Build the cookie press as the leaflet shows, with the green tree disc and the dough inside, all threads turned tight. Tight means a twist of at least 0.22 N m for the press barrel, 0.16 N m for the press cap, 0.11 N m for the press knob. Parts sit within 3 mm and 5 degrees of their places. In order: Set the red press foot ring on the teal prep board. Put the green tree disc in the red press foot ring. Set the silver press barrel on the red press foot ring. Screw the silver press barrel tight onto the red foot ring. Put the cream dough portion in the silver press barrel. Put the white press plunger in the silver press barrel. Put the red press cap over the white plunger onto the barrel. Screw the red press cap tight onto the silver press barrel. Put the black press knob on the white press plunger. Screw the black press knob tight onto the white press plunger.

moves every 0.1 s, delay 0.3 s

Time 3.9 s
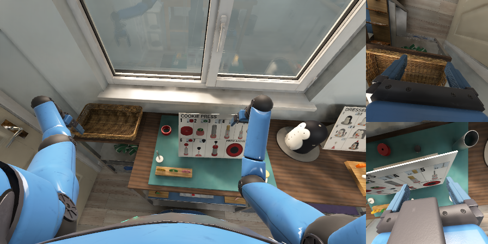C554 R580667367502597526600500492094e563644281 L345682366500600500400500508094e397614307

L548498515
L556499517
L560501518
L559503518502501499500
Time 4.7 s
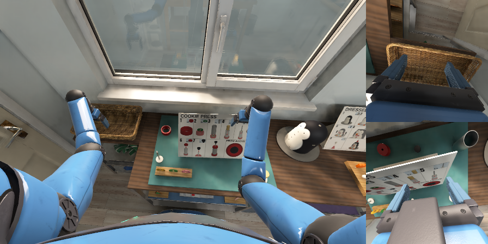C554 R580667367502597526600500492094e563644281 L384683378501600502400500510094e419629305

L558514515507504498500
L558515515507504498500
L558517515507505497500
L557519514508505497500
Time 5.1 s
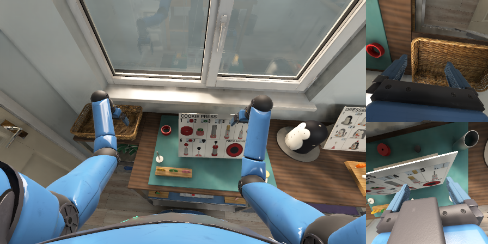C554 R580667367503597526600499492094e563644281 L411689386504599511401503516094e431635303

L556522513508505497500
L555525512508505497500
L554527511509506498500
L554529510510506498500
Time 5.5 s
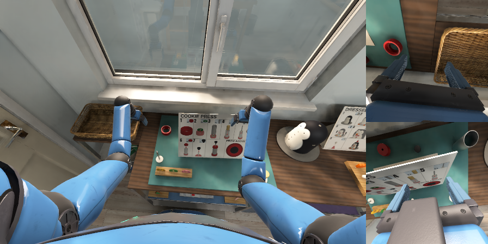C554 R580667367503597526600499492094e563644281 L436697392509597521403504524094e441638300

L552532509511507497500
L548532508512507498500
L536527506512506498500
L524521504511506498500
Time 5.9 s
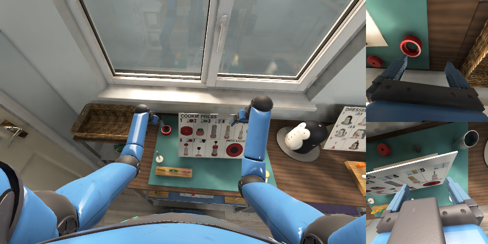C554 R580667367503597526600500492094e563644281 L461711397515593534406503533094e449640298

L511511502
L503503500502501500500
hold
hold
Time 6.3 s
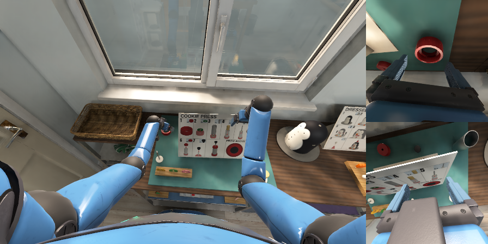C554 R580667367502597526600500492094e563644281 L473720398520587545409500541094e452640298

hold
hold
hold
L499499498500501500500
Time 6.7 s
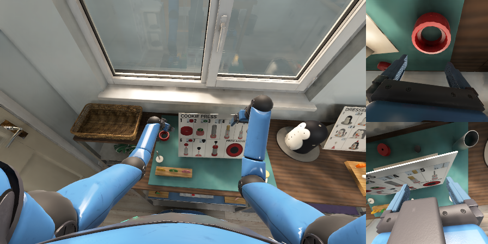C554 R580667367502597526600500492094e563644281 L473720398520587545409500541094e452640298

L495496487496508503500
L491494475491515506500
L490499473490517505500
L492506477492515504500
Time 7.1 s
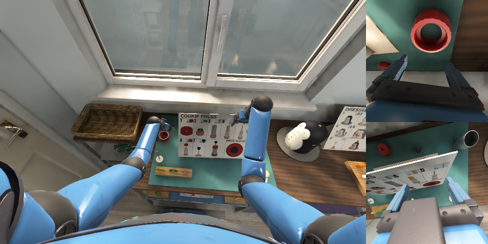C554 R580667367502597526600500492094e563644281 L472719396521588542411499546094e452641296

L495506486495509503500
hold
hold
hold
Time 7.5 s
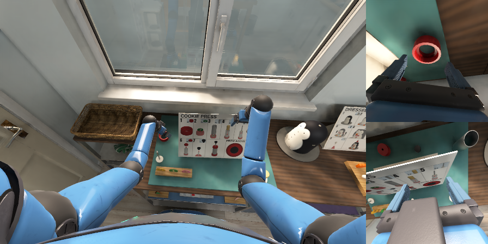C554 R580667367502597526600500492094e563644281 L468720387522594527422500563094e450642294

L501499497
L501501495
L500509496499500500500
L500516499
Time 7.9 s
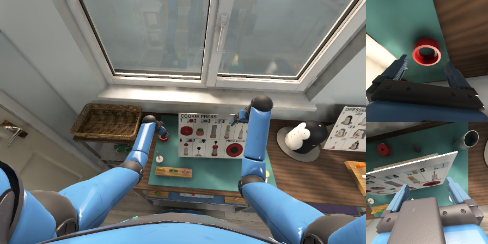C554 R580667367502597526600500492094e563644281 L468720386522594527423500563094e450642294

L500518501
L500516500
L500509500
hold
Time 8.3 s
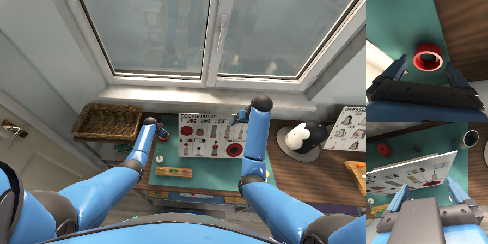C554 R580667367502597526600500492094e563644281 L468726385522594526423501563094e450641296

hold
hold
hold
L500500500500500500460
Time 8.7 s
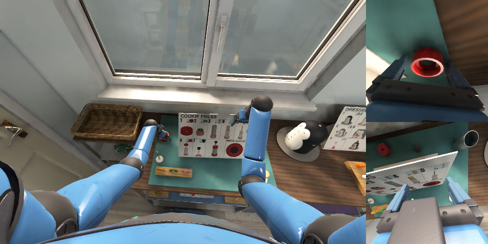C554 R580667367502597526600500492094e563644281 L468729385522594526423500563094e450640297

L500500500500500500460
L500500500500500500460
hold
L500499500500500500460
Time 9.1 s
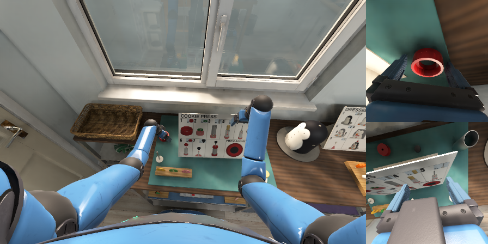C554 R580667367502597526600500492094e563644281 L468729385522594526423500563094e450640297

L500499500500500500460
L500499500500500500490
L500499500500500500490
L500493499500500500490
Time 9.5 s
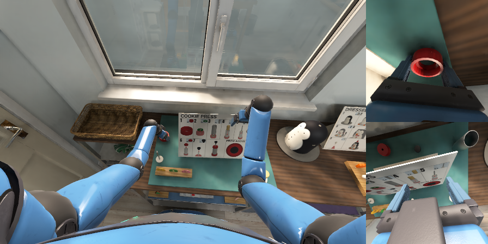C554 R580667367502597526600500492094e563644281 L468729385522594526423500563070e450640297

L500482499
L500480500
L500489500
hold
hold
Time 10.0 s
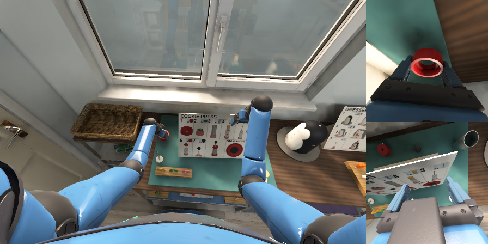C554 R580667367502597526600500492094e563644281 L468723385522594526423500563070e450642294

hold
hold
hold
R499499491 L500483494501503500500
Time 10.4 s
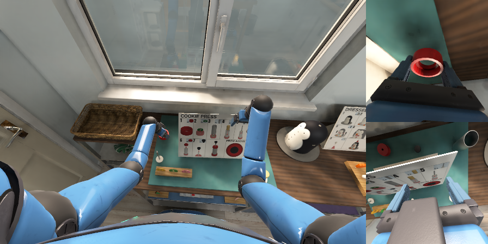C554 R580667367502597526600500492094e563644281 L468722385522594526423500563070e450642294

R499499483 L500467485501506500500
R499499481 L503460470500511500500
R499499483 L509461456499516500500
R499499489 L518469449499518500500
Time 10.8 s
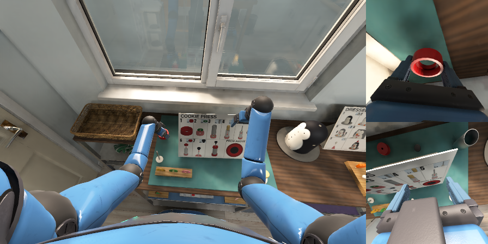C554 R579667363502597526600500492094e563646278 L468715382523594526425500567070e450645288

L527478447500518500500
L535488449499518499500
L542496452499517499500
L547502456499516500500
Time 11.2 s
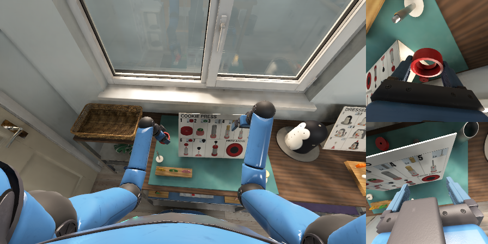C554 R579666359502596526600500492094e562647275 L476701362528594520444499583070e450651271

R500500500 L550507460500516500500
L553511464500515499500
L555513468499514499500
L555516472499513499500
